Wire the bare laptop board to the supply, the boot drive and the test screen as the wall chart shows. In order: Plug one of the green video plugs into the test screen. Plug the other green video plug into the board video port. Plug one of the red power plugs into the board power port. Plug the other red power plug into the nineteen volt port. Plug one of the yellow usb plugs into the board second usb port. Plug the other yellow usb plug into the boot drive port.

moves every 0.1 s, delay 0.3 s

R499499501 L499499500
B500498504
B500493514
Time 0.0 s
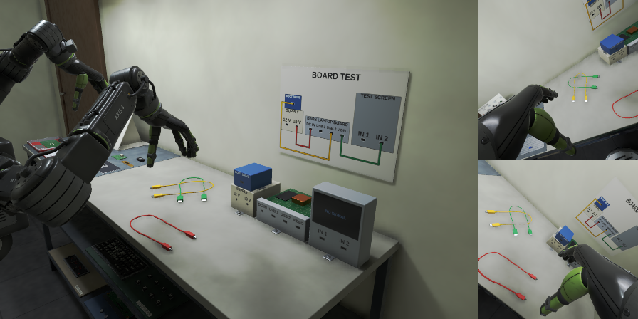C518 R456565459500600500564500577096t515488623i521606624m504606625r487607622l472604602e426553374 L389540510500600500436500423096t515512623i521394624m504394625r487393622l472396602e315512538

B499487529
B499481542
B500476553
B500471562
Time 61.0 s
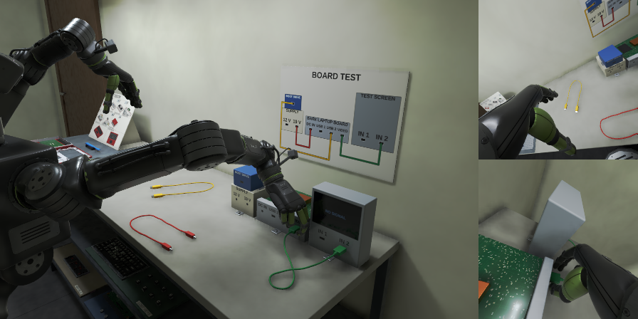C518 R539616460512599506555498417029t514524624i523568626m508569625r490540562l479538557e481546415 L415540499500600500447500415096t515512623i521394624m504394625r487393622l472396602e338512518

R493482494l500500501
R486475489l500500501
R479473484l500500501
R472474480500499501500
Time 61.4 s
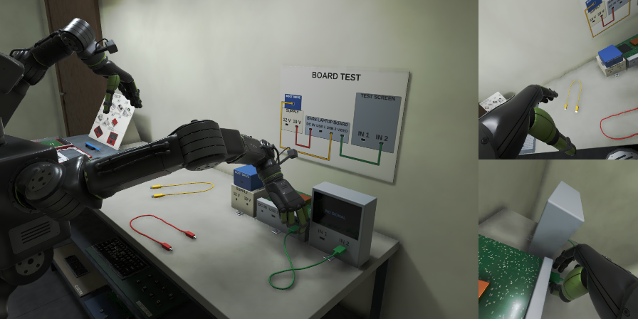C518 R538615460512599506555498417027t514526624i524568626m507567625r490540565l479539558e481545415 L415540500500600500447500415096t515512623i521394624m504394625r487393622l472396602e338512518

R466476478
R461477478500498501500
R459479480e489494468
R459479481499498501500e484483474
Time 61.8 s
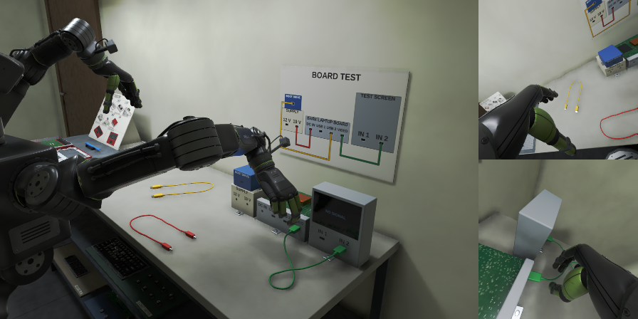C518 R530604453512599507556499417026t514526624i524568626m507567625r490540566l478539559e479542403 L415540499500600500447500415096t515512623i521394624m504394625r487393622l472396602e338512518

R459479481499498501500e480477476
R458479480499498501500e476474477
R460480480499498502500e472470479
R463481481499498502500e469469482
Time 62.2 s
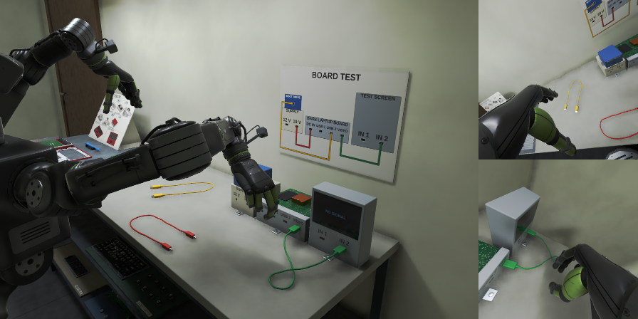C518 R514595444512599507558499419026t514526624i524568626m507567625r490540566l478539559e474539388 L415540499500600500447500415096t515512623i521394624m504394625r487393622l472396602e338512518

R468483484e469470486
R475487488500499501500e472475490
R483491491e476480494
R491495495
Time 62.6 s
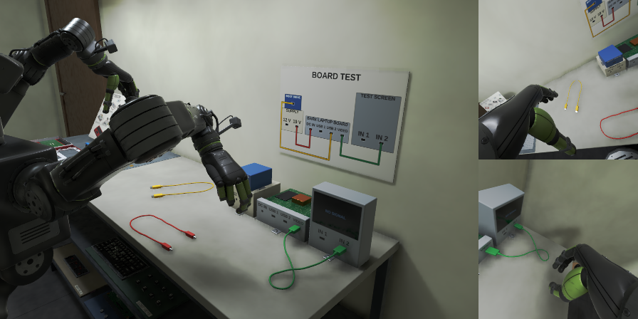C518 R497587436511599507561499421026t514526624i524568626m507567625r490540566l478539559e462527379 L415540499500600500447500415096t515512623i521394624m504394625r487393622l472396602e338512518

R496497499
hold
hold
hold
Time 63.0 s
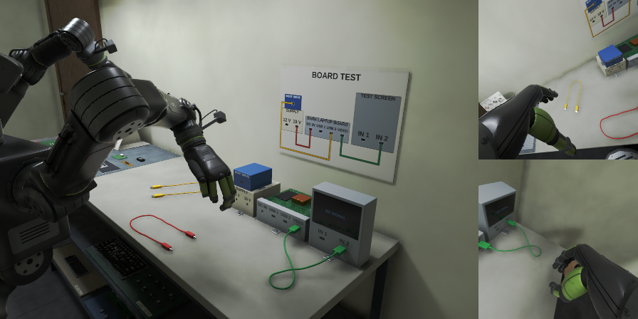C518 R490583431510599507561500421026t514526624i524568626m507567625r490540566l478539559e453519376 L414540499500600500447500415096t515512623i521394624m504394625r487393622l472396602e338512518

hold
hold
R500500501501499500500
R502501503502498500500
R504502504504498500500e500503495
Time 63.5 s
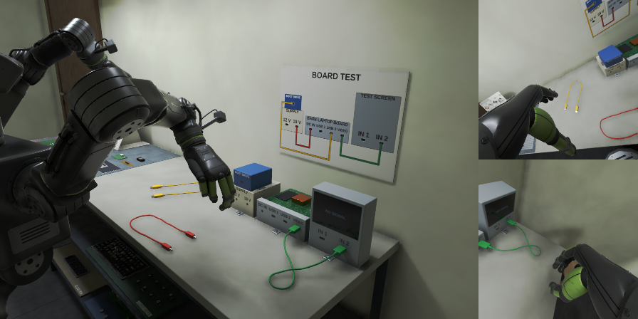C518 R489583431510599507561500421026t514526624i524568626m507567625r490540566l478539559e453519376 L415540499500600500447500415096t515512623i521394624m504394625r487393622l472396602e338512518

R506503506507497499500e498505493
R507504508509495498500e499508490
R508504510510493498500e500510488
R509504513511491498500e500512486
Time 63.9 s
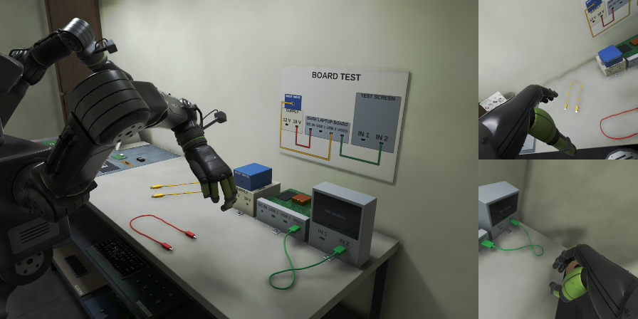C518 R491584432509599511563503422026t514526624i524568626m507567625r490540566l478539559e453520375 L415540499500600500447500415096t515512623i521394624m504394625r487393622l472396602e338512518

R509505516513490498500e501515485
R509504519515489497500e501517484
R509502522516487495500e501519484
R507501525517485494500e502522484
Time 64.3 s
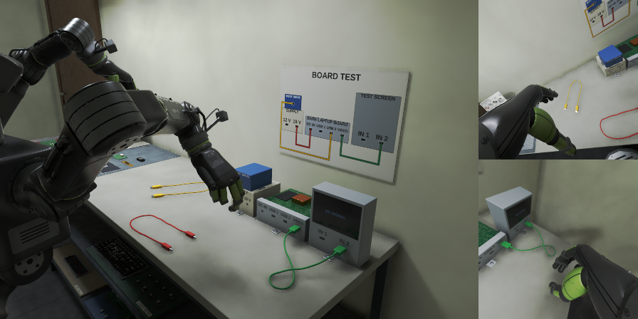C518 R495586437510596526571512430026t514526624i524568626m507567625r490540566l478539559e453524370 L415540499500600500447500415096t515512623i521394624m504394625r487393622l472396602e338512518

R505498529518483494500e503524484
R502495533519481493500
R497492535520480492500
R492488538520477490500e505528489
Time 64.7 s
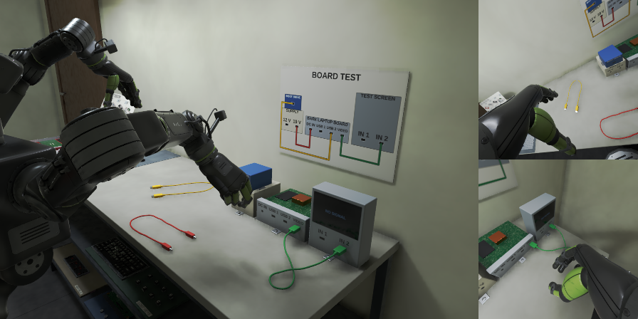C518 R499588447508586550584522450026t514526624i524568626m507567625r490540566l478539559e453532363 L415540499500600500447500415096t515512623i521394624m504394625r487393622l472396602e338512518

R488485540520474486500e508532492
R483484541518471482500e511532497
R478485541514468475500e514530502
R476490540510465465500e517529508
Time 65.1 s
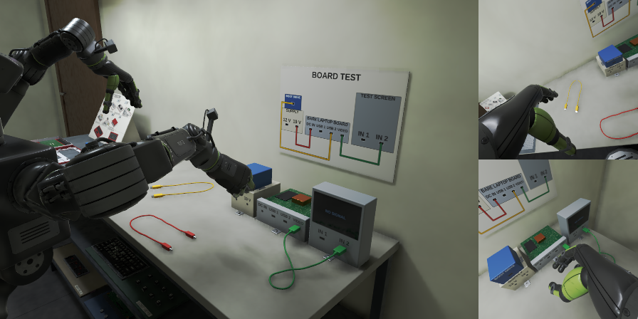C518 R498584463497568573597520485026t514526624i524568626m507567625r490540566l478539559e456543358 L415540499500600500447500415096t515512623i521394624m504394625r487393622l472396602e338512518

R475498537506464456500e519527514
R476507533503467451500e519523516
R476513531502469448500e520521520
R472517529503469448500
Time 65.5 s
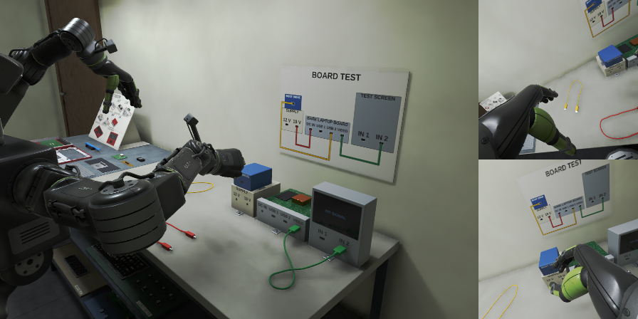C518 R489578481482556581593482533026t514526624i524568626m507567625r490540566l478539559e462557359 L415540499500600500447500415096t515512623i521394624m504394625r487393622l472396602e338512518

R463515528507467449500
R451511525511464454500
R442504519514461462500
R437500509513460471500e515508530 Le502500499
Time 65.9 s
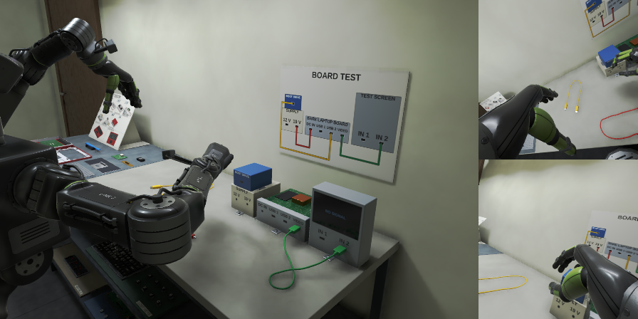C518 R479584494490565575530430565026t514526624i524568626m507567625r490540566l478539559e471566368 L415540499500600500447500415096t515512623i521394624m504394625r487393622l472396602e338512518

R437499499510460478500e514502530
R439501489507459479500e512495530 Le502500499
R447507481503461480500t501500500e511493529
R459510476500463481500e508488527 Le502500499
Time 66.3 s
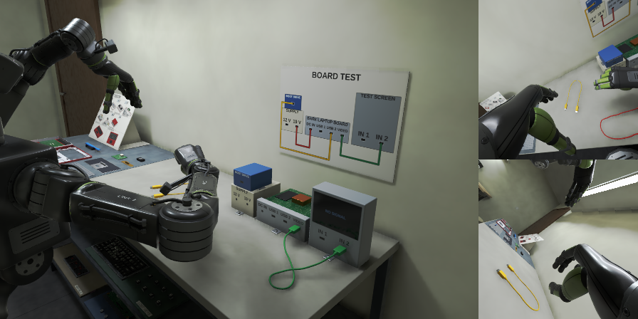C518 R456588503483558580454424546026t514526624i524568626m507567625r490540566l478539559e478573381 L415540500500600500447500415096t515512623i521394624m504394625r487393622l472396602e338512518

R470515472497465480500e506484527
R482517469495467479500e504482526
R492517469493469479500e503480523
R502515469492472478500e501478521
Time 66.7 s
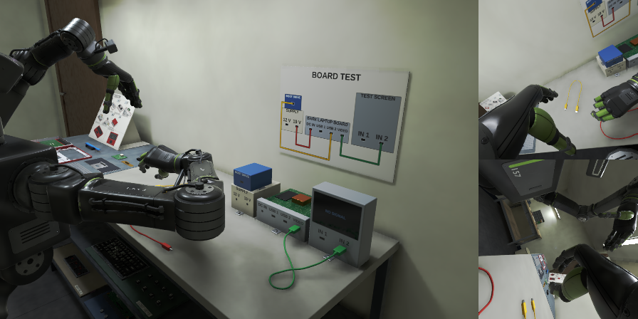C518 R432591495457562566418443501026t515526624i524568626m507567625r490540566l478539559e482570394 L415540500500600500447500415096t515512623i521394624m504394625r487393622l472396602e338512518

R511512471491475478500e499476519
R517510472490478478500e498477516
R521505474489480479500e497478514
R524501477489483480500e496478512
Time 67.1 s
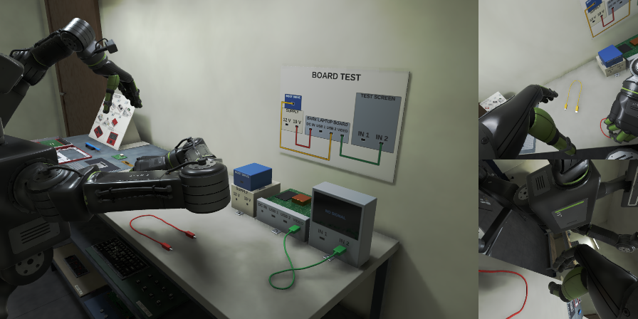C518 R428600481456581539412470463026t515526624i524568626m507567625r490540566l478539559e484561403 L415540499500600500447500415096t515512623i521394624m504394625r487393622l472396602e338512518

R526497479489486481500e495479510
R525493482490489483500e495481508
R522492485490491484500e495482506
R520491487491493486500e495485506
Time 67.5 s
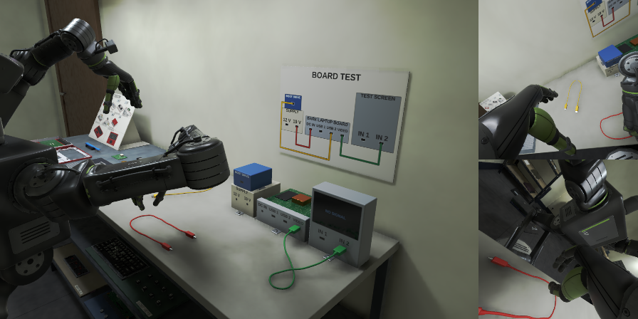C518 R438604469476596514421489440026t515526624i524568626m507567625r490540566l478539559e482552409 L415540500500600500447500415096t515512623i521394624m504394625r487393622l472396602e338513518

R517490489493495489500e496489503
R513491491494496491500e496489502
R509493494496497493500
R505495496497498495500
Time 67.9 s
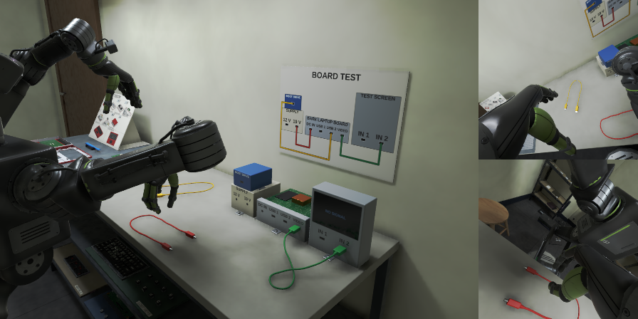C518 R450601461498600499429497430026t515526624i524568626m507567625r490540566l478539559e480544412 L415540500500600500447500415096t515512623i521394624m504394625r487393622l472396602e338512518

hold
hold
hold
hold
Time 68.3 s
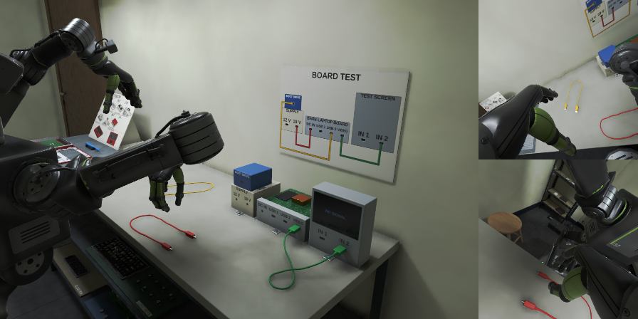C518 R455599458508599492433500426026t515526624i524568626m507567625r490540566l478539559e479541413 L415540499500600500447500415096t515512623i521394624m504394625r487393622l472396602e338512518

R497507498i500499500
R495516496t500504499i499497499m500498499r500500499
R494524494t500499500i500499500m499500500r500499500
R494527493t500500501m500500501r500499500
R494524494t500499501m500501501r500500501
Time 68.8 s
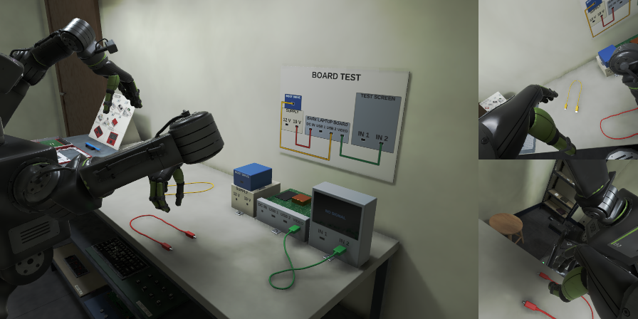C518 R455600458509599492433500426026t515526624i524567626m507567625r490540566l478539559e479541413 L415540500500600500447500415096t515512623i521394624m504394625r487393622l472396602e338512518

R495517496
R496508498
R498502499
R499499499
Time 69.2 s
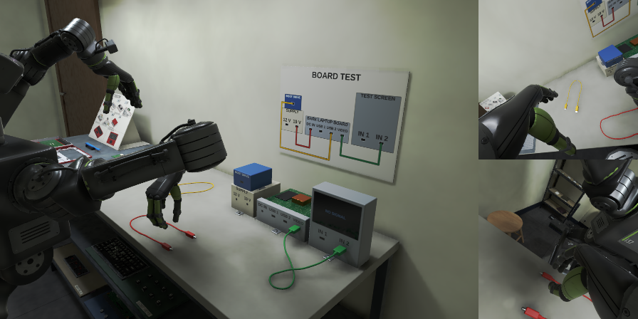C518 R453611455509599491433500426026t515526625i524567626m506567626r490540566l478539559e481546413 L415540500500600500447500415096t515512623i521394624m504394625r487393622l472396602e338512518

hold
R498500499
R497504498501499500500
R496508497
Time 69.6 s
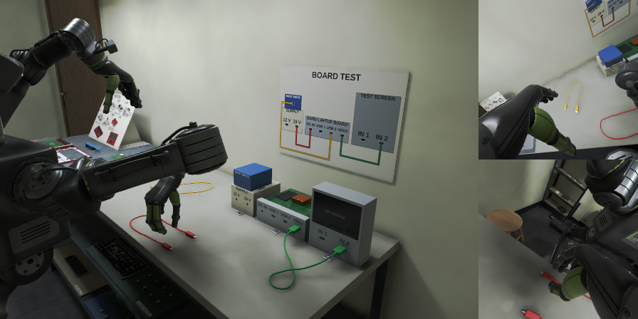C518 R452613455509599492432500426025t515526625i524567626m506567626r490540567l478539559e481547413 L415540500500600500447500415096t515512623i521394624m504394625r487393622l472396602e338512518

R496513496501499501500e504513496
R496517495
R497517496501500501500
R497515498501500501500
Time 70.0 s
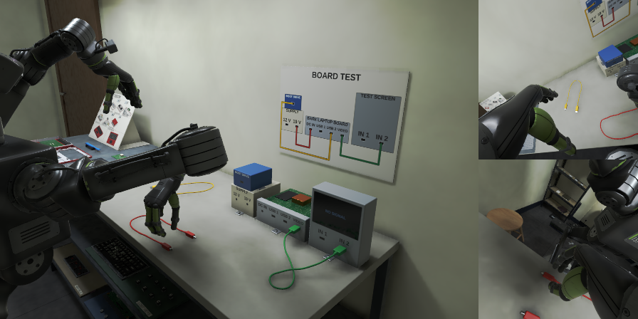C518 R452616454509599492433500426025t515526625i524567626m506567626r490540567l478539559e482548412 L415540500500600500447500415096t515512623i521394624m504394625r487393622l472396602e338512518

R498511499e502511500
R498507500e502511500
R499503500e501507499
hold
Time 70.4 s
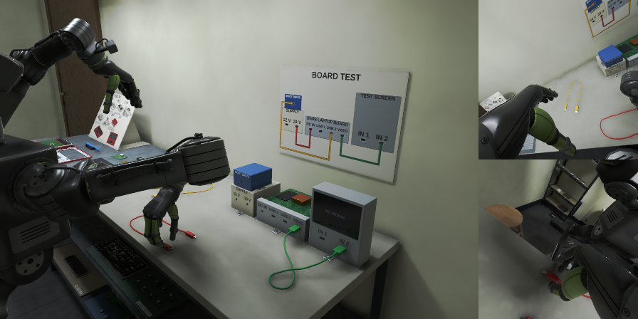C518 R451623453507600494433500425025t515526625i524567626m506567626r490540567l478539559e483553412 L415540499500600500447500415096t515512623i521394624m504394625r487393622l472396602e338512518

R499499500
hold
hold
R499500500
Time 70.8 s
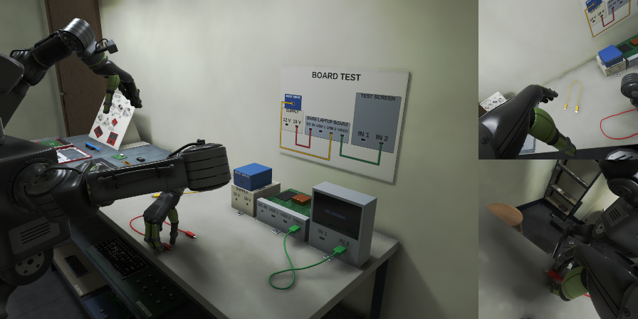C518 R451625452507600494433500425025t515526625i524567626m506567626r490540567l478539559e483556412 L415540500500600500447500415096t515512623i521394624m504394625r487393622l472396602e338513518

R499502500
R499502500
R499498500
hold
R499499500
hold
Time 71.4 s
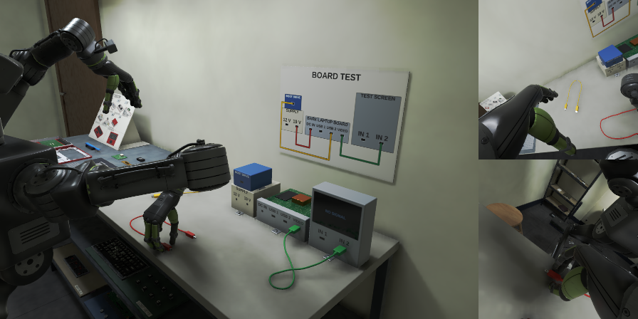C518 R451626452507600494434500425025t515526625i524567626m506566625r490540567l478539559e483556412 L415540499500600500447500415096t515512623i521394624m504394625r487393622l472396602e338513518

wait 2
Rt500506500i500494500m500495500
hold
R498500500499500501500t500506500i500494500m500495500
Rt500505500i500494500m500495500
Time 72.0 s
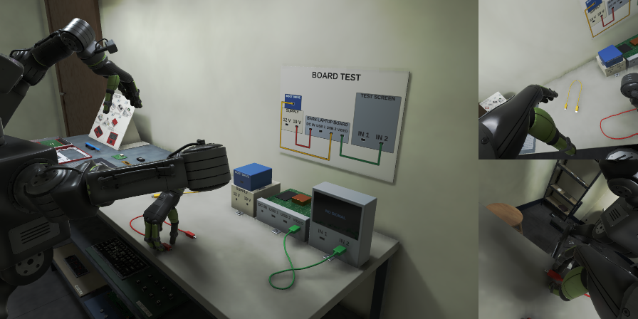C518 R451625453507600494434500425025t515527625i524566626m506567625r490540567l478539559e483556412 L415540499500600500447500415096t515512623i521394624m504394625r487393622l472396602e338513518

Rt500505500i500494500m500495500
Rt500505500i500493500m500495500
Rt500500499i499499499m500497500
Rt501519493i498490496m499493496r500500498l501501499
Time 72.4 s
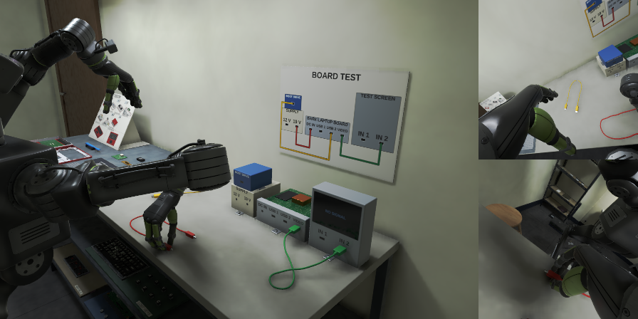C518 R450626453506600493434498425011t515534625i524559626m506560625r490540567l478539559e483556412 L415540499500600500447500415096t515512623i521394624m504394625r487393622l472396602e338513518

Rt504535483i496483492m499485492r500500497l501501498
Rt507546473i495476489m498480488l501501497
Ri494477488r500500497
R499499499r500500497l500500498
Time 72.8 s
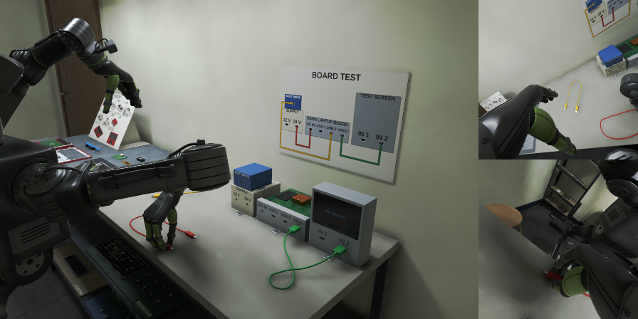C518 R450626453506600493434499425007t515535624i524556626m506558625r490540566l479539559e483556412 L415540499500600500447500415096t515512623i521394624m504394625r487393622l472396602e338513518

Rt507543474i495476488l501498498
hold
hold
Ri495477488
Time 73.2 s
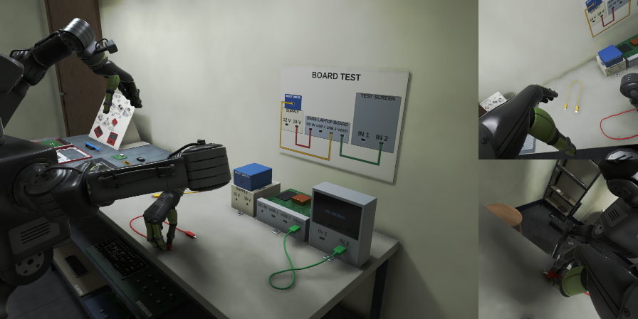C518 R450626452506600493433499425005t515536624i525555625m508557625r490540562l479540556e483556412 L415540500500600500447500415096t515512623i521394624m504394625r487393622l472396602e338513518

Rm496479488
hold
hold
hold
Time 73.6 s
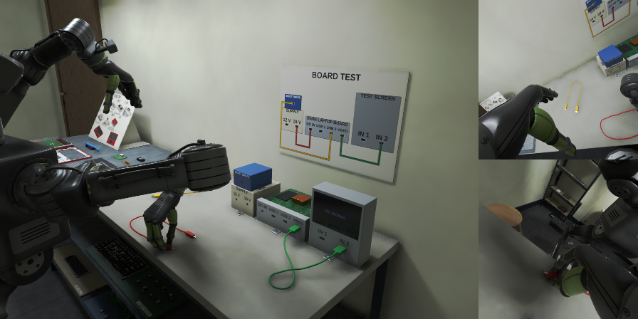C518 R450626452506600493434499425005t514536624i524556626m508558625r490540561l480538555e483556412 L415540500500600500447500415096t515512623i521394624m504394625r487393622l472396602e338513518

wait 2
R500490500
R503481501500498500500
R507477503499492500500
R511477504499484500500
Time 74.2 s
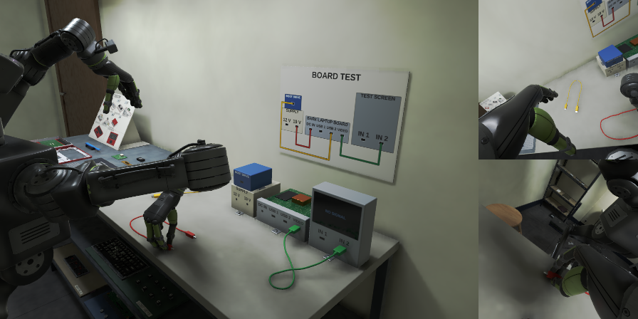C518 R450625452506600493434498425005t514536624i525555625m508558625r490540561l480538555e483556412 L415540500500600500447500415096t515512623i521394624m504394625r487393622l472396602e338513518

R518480506500477499500
R525486508499473499500
R529492509499471499500e498493512
R531497510499470499500
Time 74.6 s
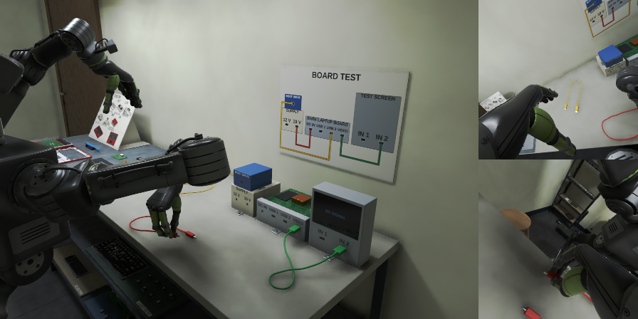C518 R455616454507600494447498415005t514536624i525555625m508558625r490540561l480538555e483553413 L415540499500600500447500415096t515512623i521394624m504394625r487393622l472396602e338513518

R531500510500470499500
R530502510500470499500
R530503509500470499500e500500498
R531503510500470499500e500499496
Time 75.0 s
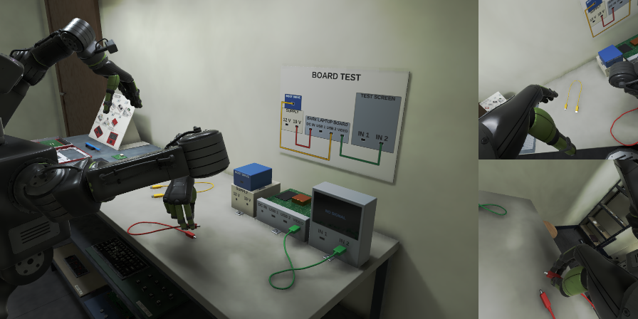C518 R468613458509599497488498401005t514536624i525555625m508558625r490540561l480538555e482550417 L415540500500600500447500415096t515512623i521394624m504394625r487393622l472396602e338512518

R530503511500471499500e500500494
R529503511500472498500
R525503510500475498500
R521502509500478499500
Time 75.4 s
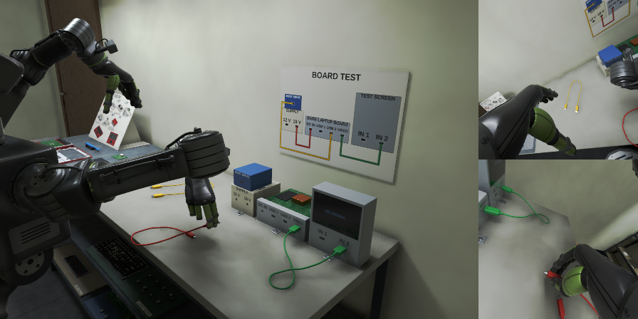C518 R482615463510599502532498405005t514536624i525555625m508558625r490540561l480538555e482551417 L415540499500600500447500415096t515512623i521394624m504394625r487393622l472396602e338512518

R515501509501483499500
R509499507501489499500
R503499504500494499500
hold
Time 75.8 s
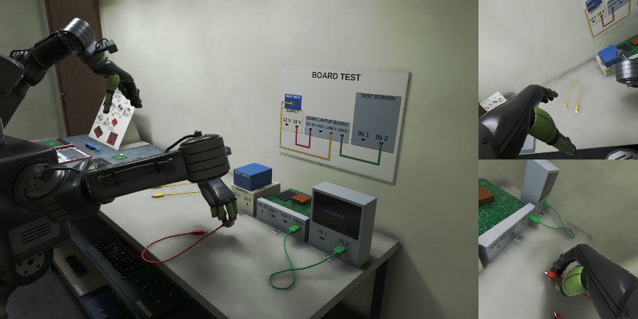C518 R493617467510599505563498422005t514536624i525555625m508558625r490540561l480538555e482552414 L415540499500600500447500415096t515512623i521394624m504394625r487393622l472396602e338513518

hold
R499499500501500500500
hold
R500498500
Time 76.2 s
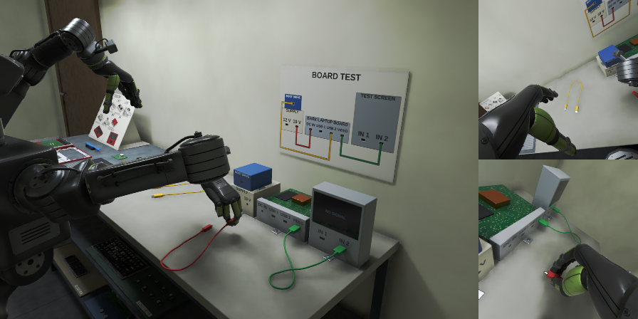C518 R495617469510599506569497427005t514536624i525555625m508558625r490540561l480538555e483552413 L415540500500600500447500415096t515512623i521394624m504394625r487393622l472396602e338513518

R505498504500502500500
R512499509500504500500
R519500513500505500500
R523501516501506500500
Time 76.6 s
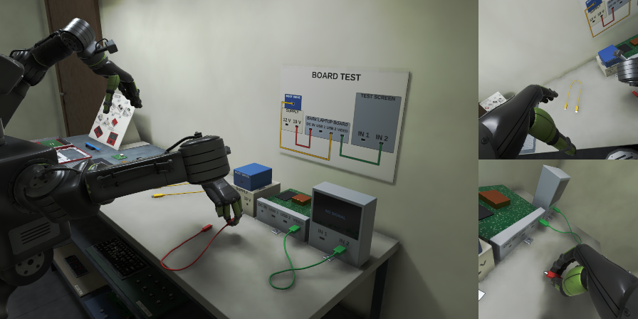C518 R495617469510599507568498427005t514536624i525555625m508558625r490540561l480538555e483552412 L415540499500600500447500415096t515512623i521394624m504394625r487393622l472396602e338513518

R523500517501507499500
R520499516500506499500
R515498513
R511498510e498497511
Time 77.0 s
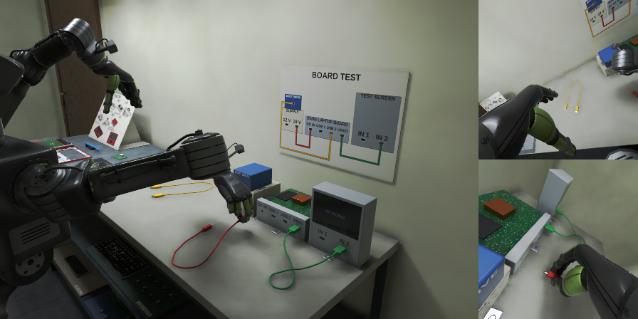C518 R505617475510599506562499421005t514536624i525555625m508558625r490540561l480538555e482552418 L415540500500600500447500415096t515512623i521394624m504394625r487393622l472396602e338513518

R505498505
hold
hold
R499499499
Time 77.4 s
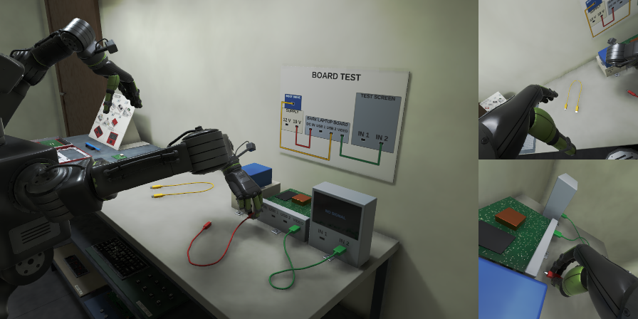C518 R511617480511599505559498419005t514536624i525555625m508558625r490540561l480538555e482552426 L415540499500600500447500415096t515512623i521394624m504394625r487393622l472396602e338512518

hold
hold
R500498501500501500500
R502498503
R502499504
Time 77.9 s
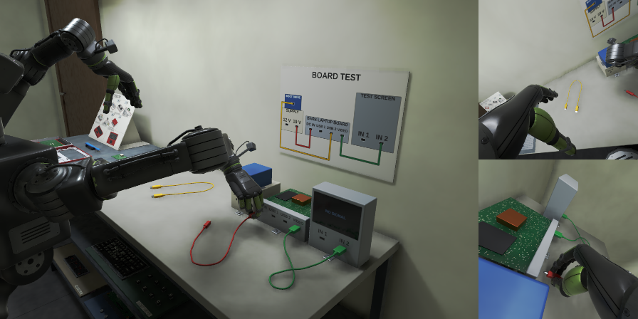C518 R511617480511599506559498419005t514536624i525555625m508558625r490540561l480538555e481551426 L415540500500600500447500415096t515512623i521394624m504394625r487393622l472396602e338512518

R502499503
R501498502
R501498502
R501499502
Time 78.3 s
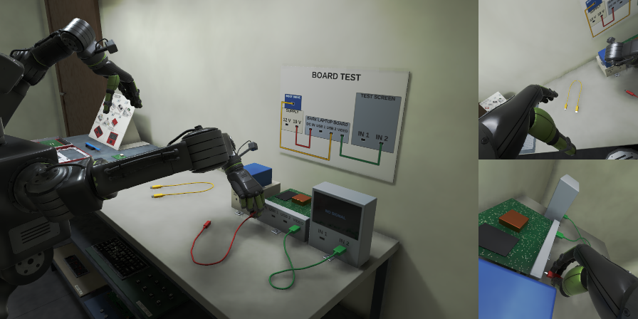C518 R513618482511599505558498419005t514536624i525555625m508558625r490540561l480538555e481552427 L415540500500600500447500415096t515512623i521394624m504394625r487393622l472396602e338512518

R501499502
R501498502
R501498503
R501498504
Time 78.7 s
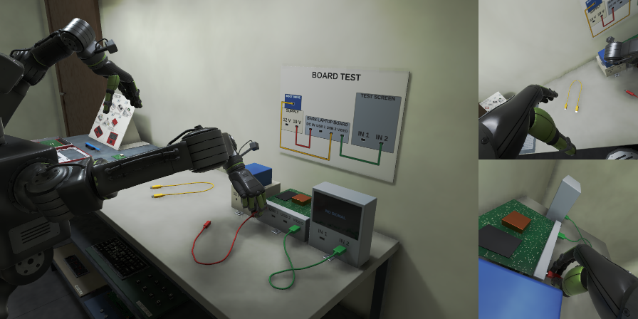C518 R514618482511599505558498419005t514536624i525555625m508558625r490540561l480538555e481552429 L415540500500600500447500415096t515512623i521394624m504394625r487393622l472396602e338512518

R500498505
hold
hold
R501499505
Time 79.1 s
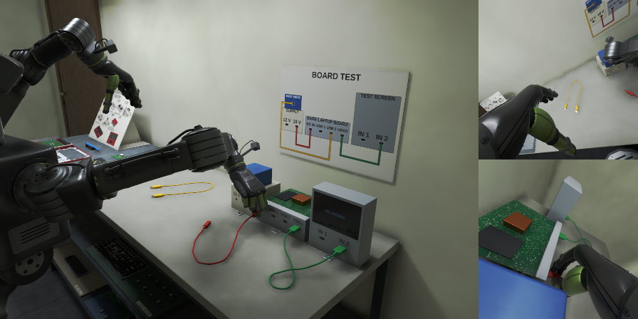C518 R514618483511599505558498418005t513537624i525555625m508558625r490540561l480538555e481552430 L415540499500600500447500415096t515512623i521394624m504394625r487393622l472396602e338512518

R501498506
R502498508
R502499509
R503499510
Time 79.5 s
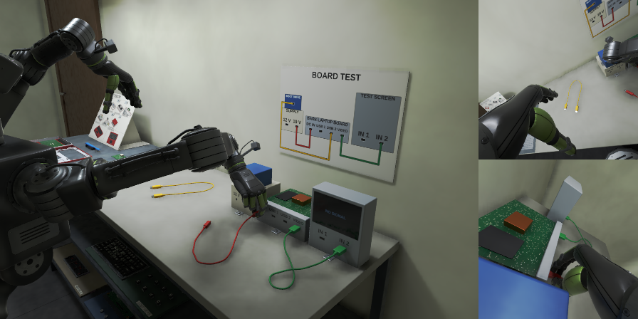C518 R515618483511599505558498418005t513537624i525555625m508558625r490540561l480538555e481552431 L415540499500600500447500415096t515512623i521394624m504394625r487393622l472396602e338512518

R504499511
R504499511
R503499511
R503499511
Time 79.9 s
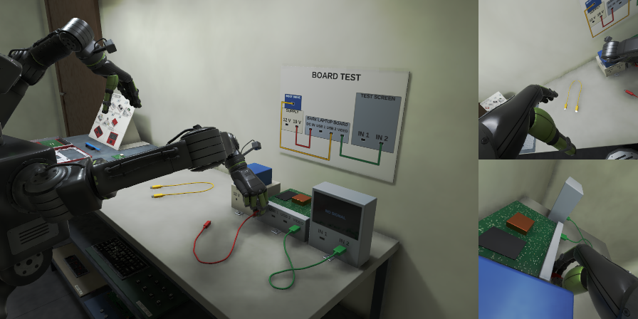C518 R515618485511599504557498418005t513537624i525556626m508558625r490540561l480538555e480552432 L414540499500600500447500415096t515512623i521394624m504394625r487393622l472396602e338512518

hold
R502499507
R500498503
R499498499
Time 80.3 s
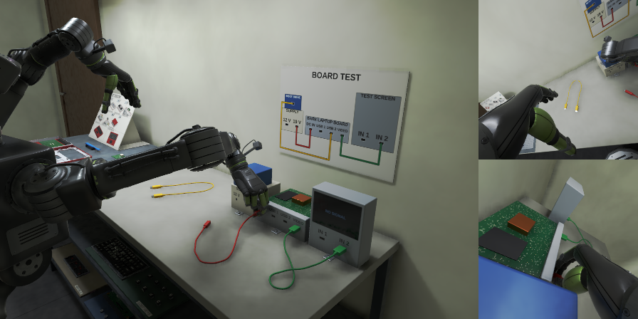C518 R516618485510599504557497418005t512537624i525556626m508558625r490540561l480538555e480553434 L414540498500600500447500415096t515512623i521394624m504394625r487393622l472396602e338512518

R498498497
R498497497
hold
hold
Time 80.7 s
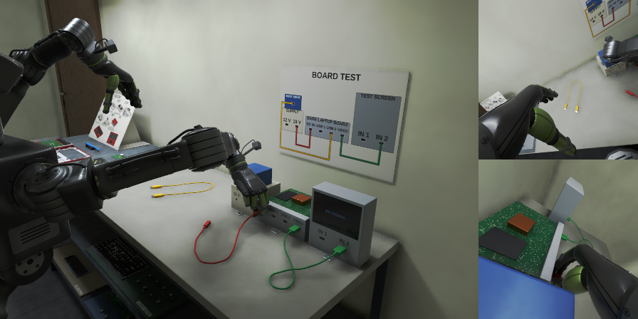C518 R515618484511599505558498418005t513537624i525556625m508558625r490540561l480538555e481552432 L415540500500600500447500415096t515512623i521394624m504394625r487393622l472396602e338512518

Rt506534483i495482492m497483492l499500500
Rt502512496i498494498m499494498l499500500
Rt500499500i499501500m501501500l501500500
Rt500497500i499504500m502503500l501500500
